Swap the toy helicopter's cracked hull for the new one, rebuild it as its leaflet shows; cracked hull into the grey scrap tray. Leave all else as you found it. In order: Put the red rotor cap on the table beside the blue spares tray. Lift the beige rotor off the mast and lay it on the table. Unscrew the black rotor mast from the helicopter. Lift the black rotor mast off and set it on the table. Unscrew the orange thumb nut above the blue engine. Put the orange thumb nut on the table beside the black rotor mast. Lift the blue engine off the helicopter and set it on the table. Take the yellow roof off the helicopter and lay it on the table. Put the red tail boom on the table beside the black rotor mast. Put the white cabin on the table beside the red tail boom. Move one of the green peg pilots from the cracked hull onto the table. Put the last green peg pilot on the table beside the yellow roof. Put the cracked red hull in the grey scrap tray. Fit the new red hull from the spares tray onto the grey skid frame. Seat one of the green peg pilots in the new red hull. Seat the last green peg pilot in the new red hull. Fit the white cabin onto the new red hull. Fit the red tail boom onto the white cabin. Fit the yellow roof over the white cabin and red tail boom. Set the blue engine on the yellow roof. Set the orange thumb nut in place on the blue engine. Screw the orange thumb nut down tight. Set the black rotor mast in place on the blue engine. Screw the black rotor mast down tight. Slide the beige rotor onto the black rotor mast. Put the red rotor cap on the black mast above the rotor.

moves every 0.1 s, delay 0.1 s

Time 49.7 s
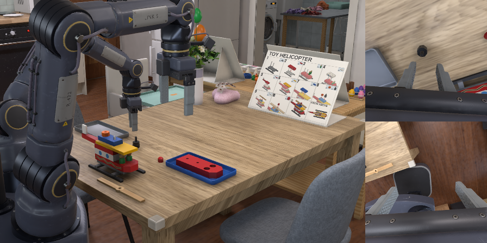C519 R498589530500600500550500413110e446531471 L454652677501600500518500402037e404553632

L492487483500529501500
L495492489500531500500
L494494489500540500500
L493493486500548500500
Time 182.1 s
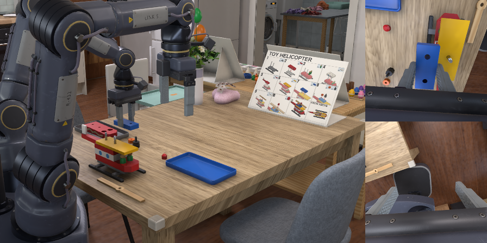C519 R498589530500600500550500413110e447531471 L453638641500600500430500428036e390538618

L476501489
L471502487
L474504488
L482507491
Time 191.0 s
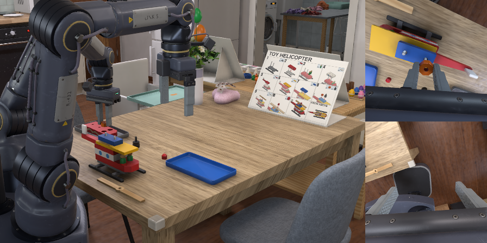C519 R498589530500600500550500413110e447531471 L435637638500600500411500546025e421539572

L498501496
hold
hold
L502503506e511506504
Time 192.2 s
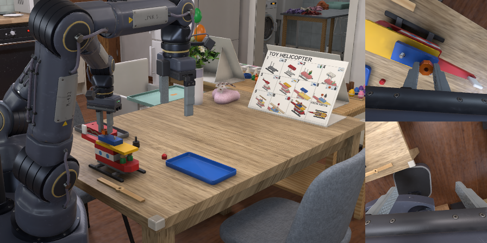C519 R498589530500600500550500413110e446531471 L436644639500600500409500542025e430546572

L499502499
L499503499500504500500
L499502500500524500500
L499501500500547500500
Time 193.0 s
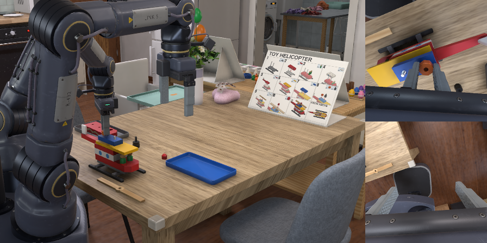C519 R498589530500600500550500413110e447531471 L436645639500600500488500599025e416537581

L499501500500560500500
L499501500500560500500
L499501500500561500500
L499501500500561500500
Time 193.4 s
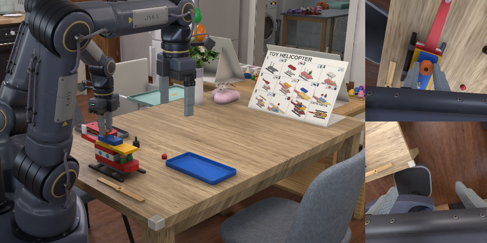C519 R498589530500600500550500413110e447531471 L436645639500600500560500580025e408533588

L499501500500561500500
L499501500500561500500
L499501500500560500500
L499501500500559500500
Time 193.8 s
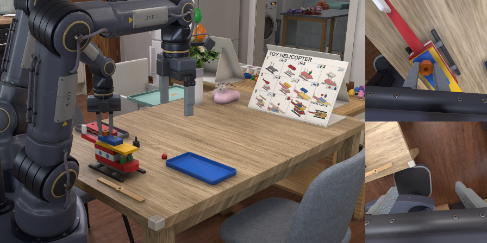C519 R498589530500600500550500413110e447531471 L436645639500600500600500491025e396532599

L499501500500560500500
L499501500500560500500
L499501500500560500500
L499501500500559500500
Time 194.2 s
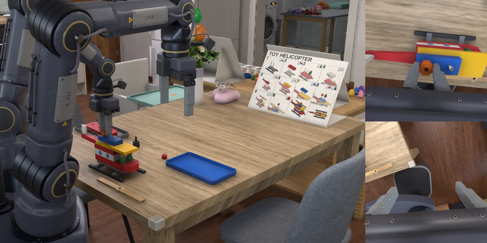C519 R498589530500600500550500413110e447531471 L436645639500600500556500417025e390532604

L499501500500561500500
L499501500500561500500
L499501500500560500500
L499501500500559500500e498502505
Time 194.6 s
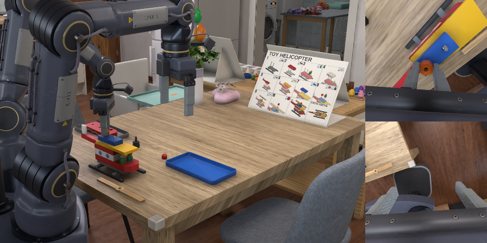C519 R498589530500600500550500413110e447531471 L436645639500600500469500405025e387533608

L499501500500559500500
L499501500500559500500
L499501500500559500500
L499501500500560500500
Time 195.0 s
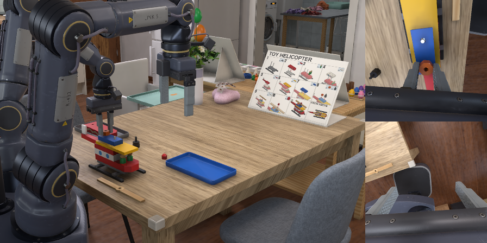C519 R498589530500600500550500413110e447531471 L436645639500600500407500464025e385534610

L499501500500559500500
L499501500500556500511
L499501500500538500500
L499501500500516500500
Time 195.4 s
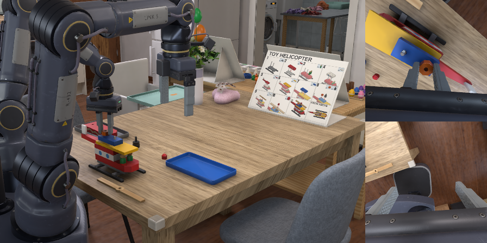C519 R498589530500600500550500413110e447531471 L436645639500600500407500537025e383535612

hold
L499500500500501500500
hold
hold
hold
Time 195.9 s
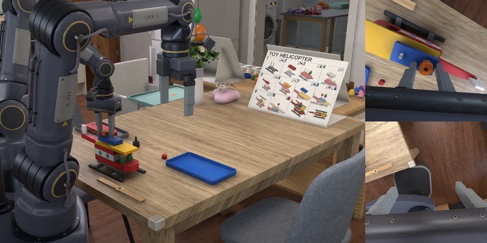C519 R498589530500600500550500413110e447531471 L436645639500600500409500541036e383535613

hold
L499500499500475500500
L499500499500450500500
L500499499500442500500
L500499499500441500500
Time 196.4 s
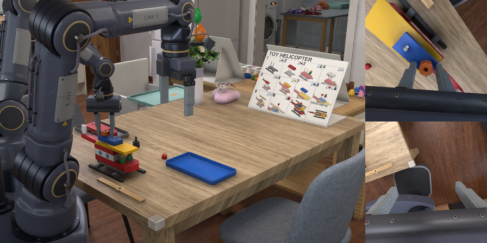C519 R498589530500600500550500413110e447531471 L436645639500600500400500496036e384534612

L499499499500440500500e508497492
L499499499500441500500
L500499500500441500500
L499500500500440500500
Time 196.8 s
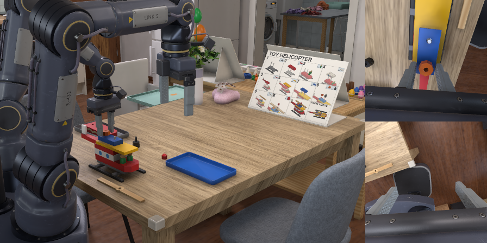C519 R498589530500600500550500413110e447531471 L436645639500600500440500420036e386533609

L499500499500440500500
L499499499500441501500
L499499500500440500500
L499499500500440500500
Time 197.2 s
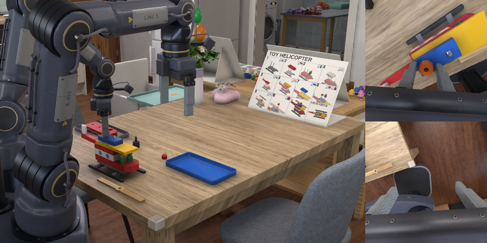C519 R498589530500600500550500413110e447531471 L436645639500600500536500407036e390532605

L499499499500441500500e512499488
L500499499500440500500
L500500499500440500500
L499500500500440500500
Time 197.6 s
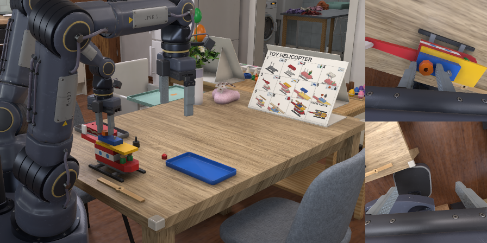C519 R498589530500600500550500413110e447531471 L436645639500600500596500470036e395532600

L499499500500441500500
L499499499500441500500
L500499499500441500500e521502481
L499500499500441500500
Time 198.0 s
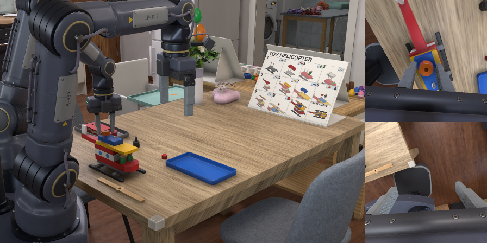C519 R498589530500600500550500413110e447531471 L436645639500600500583500556036e402532593

L499500499500441500500
L499500499500440500500
L500499500500442500500
L499499500500441500500
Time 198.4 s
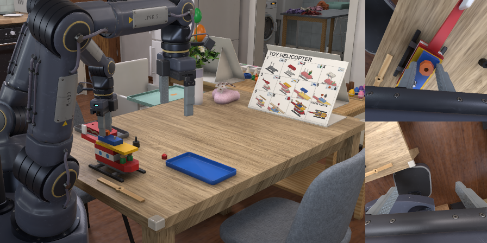C519 R498589530500600500550500413110e447531471 L436645639500600500509500600036e413535585

L499499500500440500500
L499500499500440500500
L499500499500442500500
L499500500500446500479
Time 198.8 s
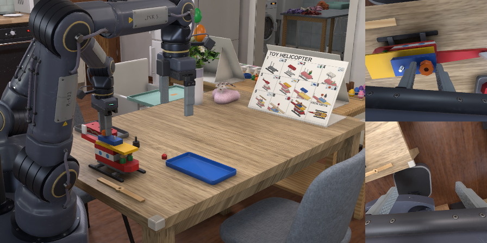C519 R498589530500600500550500413110e447531471 L436645639500600500436500577036e422540578

L499499500500464500500
L499499500500485500500
L499500500500496500500
hold
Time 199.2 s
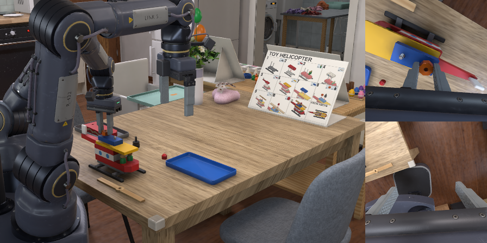C519 R498589530500600500550500413110e446531471 L436645639500600500409500541025e429545573

hold
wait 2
L499500500500525500500
L499500500500550500500
L499500500500558500500
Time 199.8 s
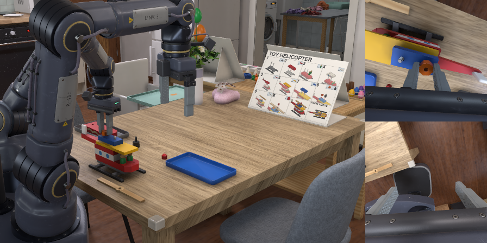C519 R498589530500600500550500413110e447531471 L436645639500600500430500572025e425541576

L499500500500558500500
L499500500500559500500
L499500500500559500500
L499500500500559499500
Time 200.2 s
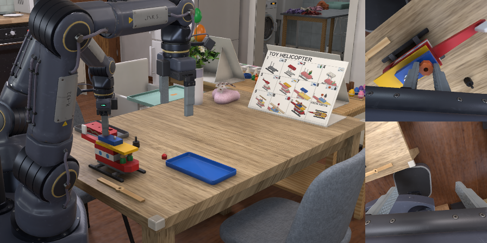C519 R498589530500600500550500413110e447531471 L436645639500600500499500600025e416536582

L499500500500559499500
L499500500500560500500
L499500499500559500500
L499500499499559499500
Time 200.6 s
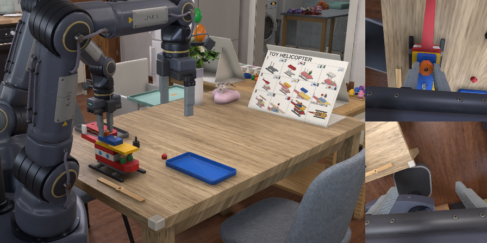C519 R498589530500600500550500413110e447531471 L436645639500600500578500562025e405533591

L499500499499558500500
L499500499500558500500
L499500499500559499500
L499500500500559500500
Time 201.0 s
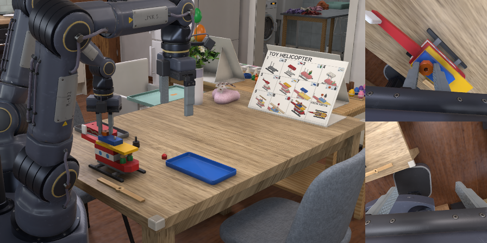C519 R498589530500600500550500413110e447531471 L436645639500600500595500468025e394532601

L499500500500559500500
L499500500499560500500
L499500500500559500500
L499500500500559500500
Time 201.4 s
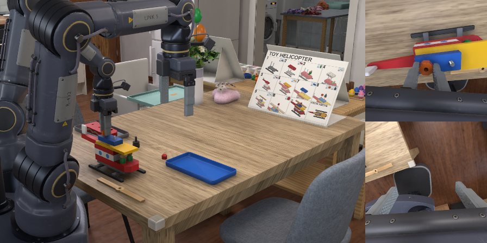C519 R498589530500600500550500413110e447531471 L436645639500600500545500411025e390532605

L499500500500559500500
L499500500500559500500
L499500500500559500500e497501505
L499500500500560500500
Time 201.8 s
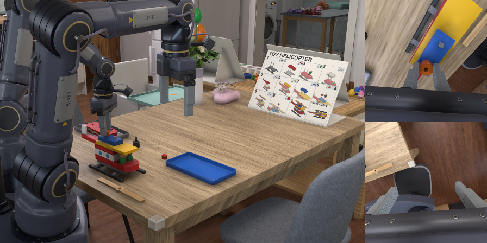C519 R498589530500600500550500413110e447531471 L436645639500600500449500414025e386533609

L499500500500559500500
L499500500500559500500
L499500500500560500500
L499500500500559500500
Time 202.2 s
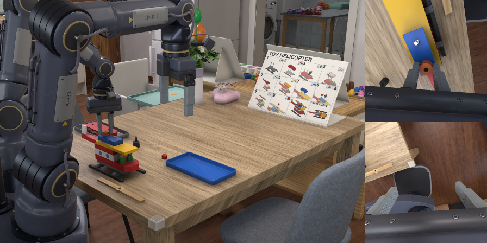C519 R498589530500600500550500413110e447531471 L436645639500600500401500487025e384534611

L499500500500555500511
L499500500500537500500
L499500500500516500500
hold
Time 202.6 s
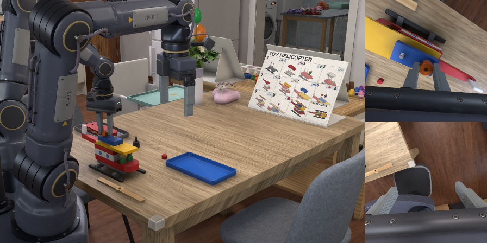C519 R498589530500600500550500413110e447531471 L436645639500600500408500540025e383535613

hold
hold
hold
L500500499500500500500
